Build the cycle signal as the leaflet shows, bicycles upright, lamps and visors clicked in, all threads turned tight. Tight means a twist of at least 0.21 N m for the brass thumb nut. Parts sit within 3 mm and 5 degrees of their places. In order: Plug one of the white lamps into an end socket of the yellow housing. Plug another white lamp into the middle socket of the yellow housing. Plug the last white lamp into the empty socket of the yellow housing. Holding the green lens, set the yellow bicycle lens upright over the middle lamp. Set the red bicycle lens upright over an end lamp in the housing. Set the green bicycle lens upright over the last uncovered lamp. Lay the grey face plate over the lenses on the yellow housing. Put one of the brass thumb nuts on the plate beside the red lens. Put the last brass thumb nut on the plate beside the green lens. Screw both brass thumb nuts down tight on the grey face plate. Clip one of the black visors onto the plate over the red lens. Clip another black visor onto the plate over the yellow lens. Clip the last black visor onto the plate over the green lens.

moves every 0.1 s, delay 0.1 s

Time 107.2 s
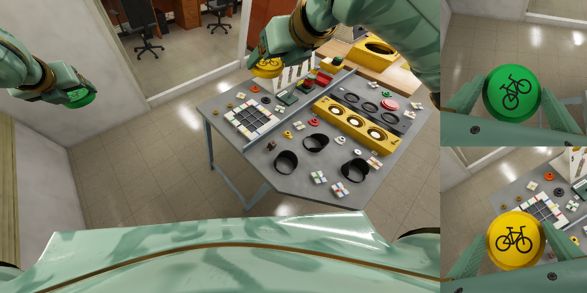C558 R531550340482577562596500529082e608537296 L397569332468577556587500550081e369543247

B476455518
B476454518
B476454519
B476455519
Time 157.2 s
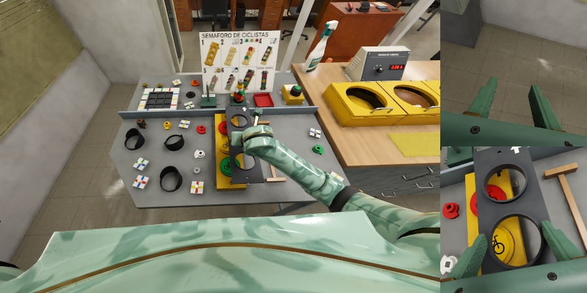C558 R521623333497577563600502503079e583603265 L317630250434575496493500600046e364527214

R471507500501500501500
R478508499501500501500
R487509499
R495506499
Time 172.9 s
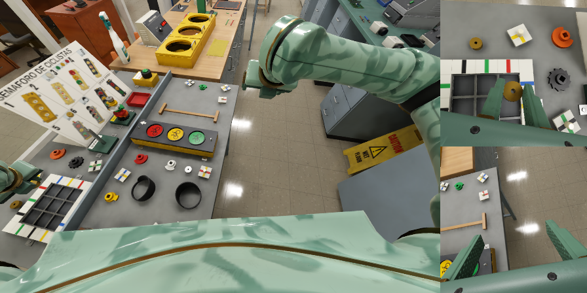C558 R533570341509577563598503483090e599542301 L345621288451583524546502589027e363531219

L541498538501514499500
L541499539502515500500
L541499539502515500500
L542499538502515500500
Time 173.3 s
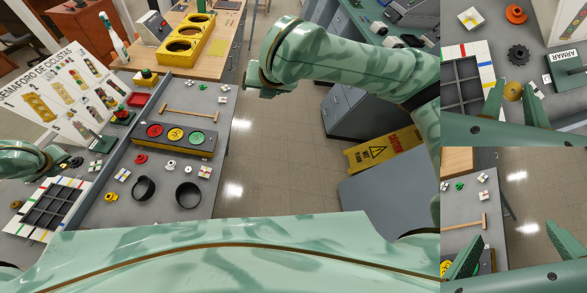C558 R533570341509577563598503483090e599542301 L362621304458584535564500577027e363541227

L542499538502515500500
L541499538503514501500e507523528
L541499538503514501500e509522529
L541499539504514502500
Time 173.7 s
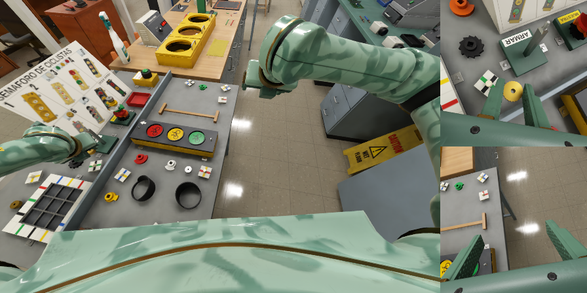C558 R533570341509577563598503483090e599542301 L380620321466582546579498562027e366552238

L542500537504514502500
L541498537504514503500
L539498536504514503500
L536499534504513503500
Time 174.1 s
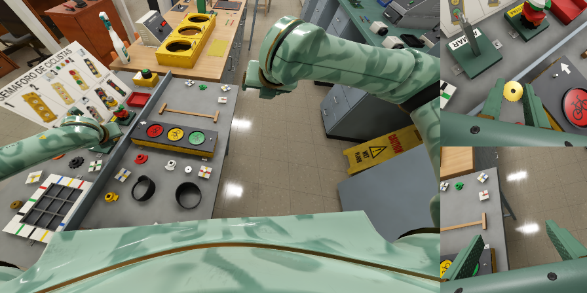C558 R533571341509577563598503483090e599542301 L397620337473579556590499544027e372562250

L530499527504510502500
L521498518503507501500
L511498509
L504499503501501500500
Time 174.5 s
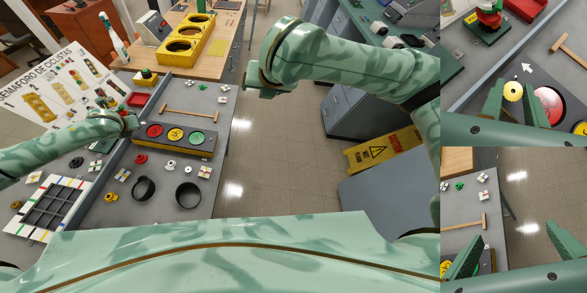C558 R533571341509577563598503483090e599542301 L408620347479575562595500532027e377566257

hold
hold
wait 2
L499500499
L499500498
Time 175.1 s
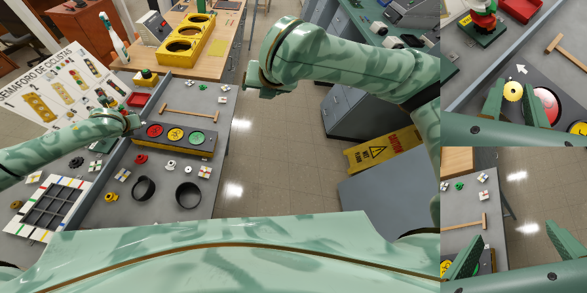C558 R533571341509577563598503483090e599542301 L409620348479575563595500532027e377566257

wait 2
L500499500
hold
L498501505
L495505515
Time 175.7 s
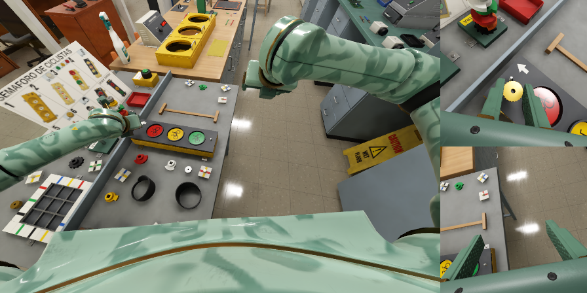C558 R533571341509577563598503483090e599542301 L408620348479575563595500532027e377566257

L494509519
L495512516
L496510509
L499504503
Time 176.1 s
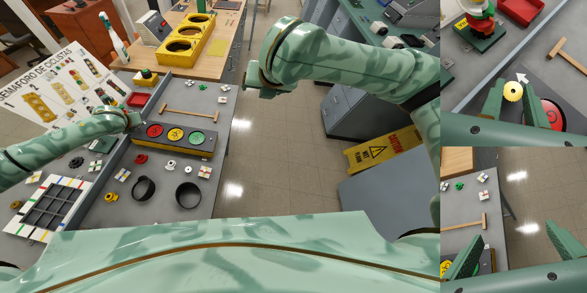C558 R533571341509577563598503483090e599542301 L406625354479575563595500532027e380568260

L500500500
hold
hold
L500503499
L500507499
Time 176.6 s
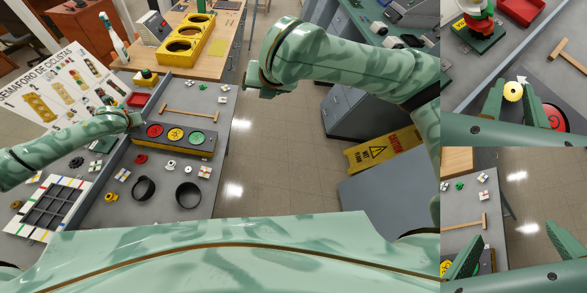C558 R533571341509577563598503483090e599542301 L406625355479575563595500532027e380568260

L500509499
L500510499
L500511499
hold
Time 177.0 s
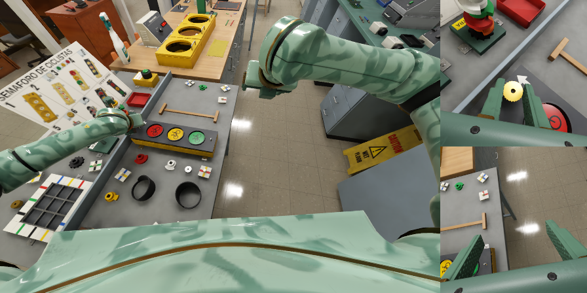C558 R533571341509577563598503483090e598542301 L405626356478574564595500532027e380569261

hold
hold
L500508499
L500506499
L500505499
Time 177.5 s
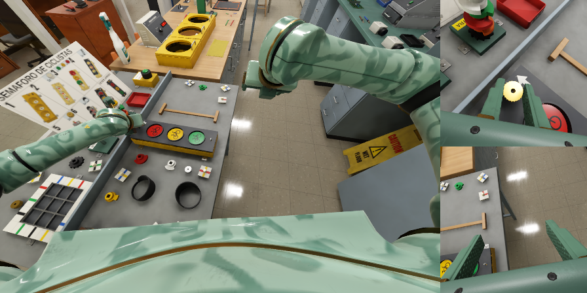C558 R533571341509577563598503483090e598542301 L406626355478574564595500532027e380569261

L501504499
L501503498
L500503497
hold
L499502498
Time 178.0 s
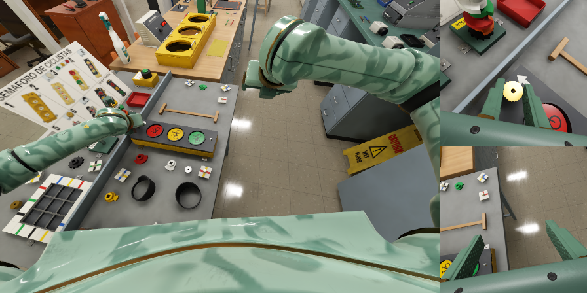C558 R533571341509577563598503483090e599542301 L406626355479574564595500532027e380569260

L499503499
hold
L499503500
L499503501
hold
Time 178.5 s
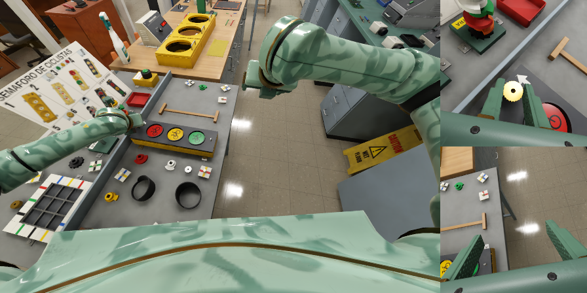C558 R533571341509577563598503483090e598542301 L406626355479575563595500532027e380569261

L500502501
L501502501
L502503500
hold
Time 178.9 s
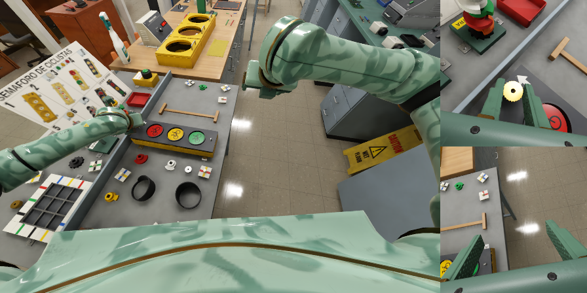C558 R533571341509577563598503483090e599542301 L406626355479575563595500532027e380569261

L502502498
L503502497
L503503497
L501503497
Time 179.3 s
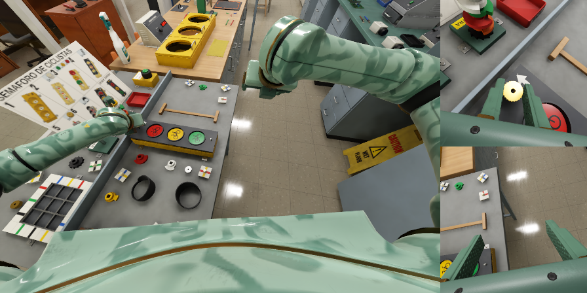C558 R533571341509577563598503483090e599542301 L406626355479574563595500532027e380569260

L499503497
hold
L498503497
L496503497
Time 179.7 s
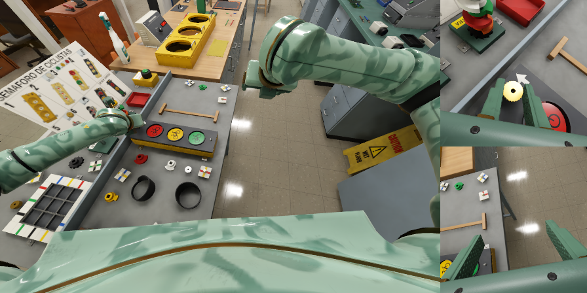C558 R533571341509577563598503483090e599542301 L406626355479574564595500532027e380569260

L495503498
L496503500
L497503501
L498502501
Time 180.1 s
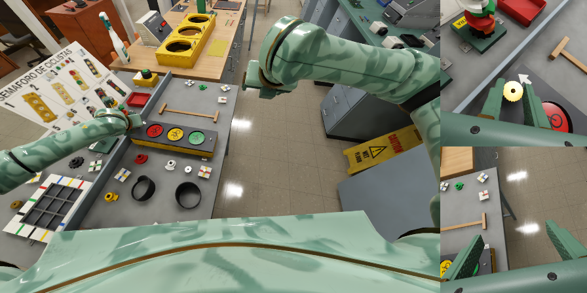C558 R533571341509577563598503483090e599542301 L405627355479575563595499532027e380569260

L499500500
L499500500500500500500
L500501499500500499500
L500502499499500499500
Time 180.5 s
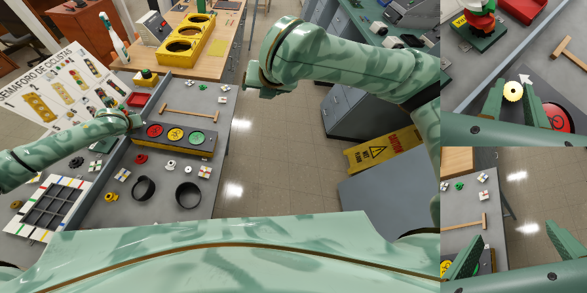C558 R533571341509577563598503483090e599542301 L405627355480575563595499532027e380569260

L500503499498500499500
L500503499498500499500
L501503499499500498500
L500503499
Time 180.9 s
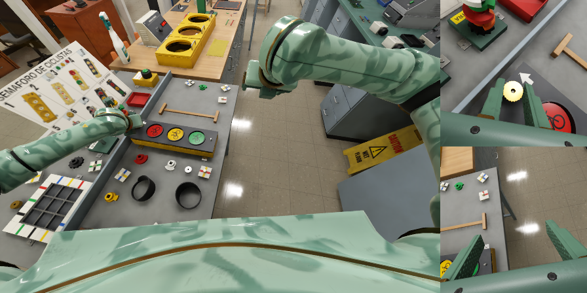C558 R533571341509577563598503483090e599542301 L405629355481577561595498532027e380569260

L500502499499500498500
L501503499
L501504499498500499500
hold
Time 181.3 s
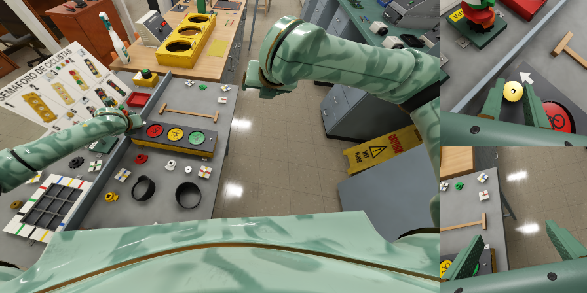C558 R533571341509577563598503483090e599542301 L405629355482578560595497532027e380569261

L501504498498500500500
hold
L501503498498501499500
hold
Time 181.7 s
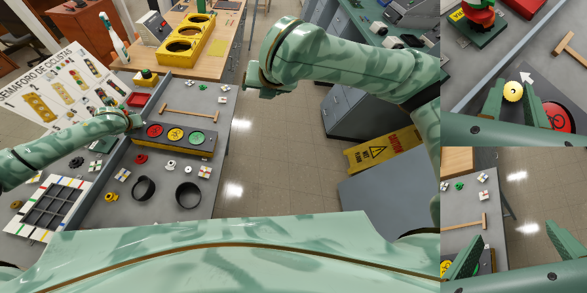C558 R533571341509577563598503483090e599542301 L405629355482578560595498532027e380568261

L500500500500499500500
hold
hold
hold
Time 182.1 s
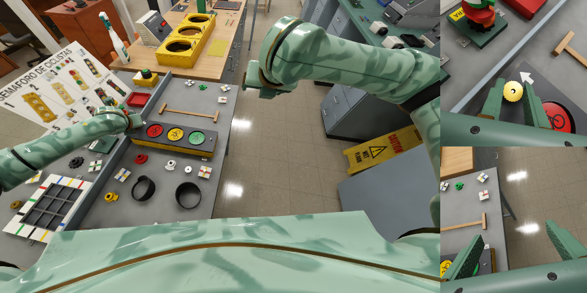C558 R533571341509577563598503483090e599542301 L405629355482578559595498532027e380568261

hold
L500500500501500500511
hold
hold
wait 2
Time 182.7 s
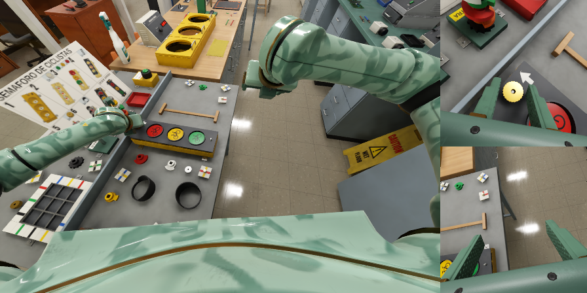C558 R533571341509577563598503483090e599542301 L405629355482578560595498532038e380569261

L500499499
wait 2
L498488497499499500500
L493479492499498500508
L480484480498493499500
L467496468496487498500
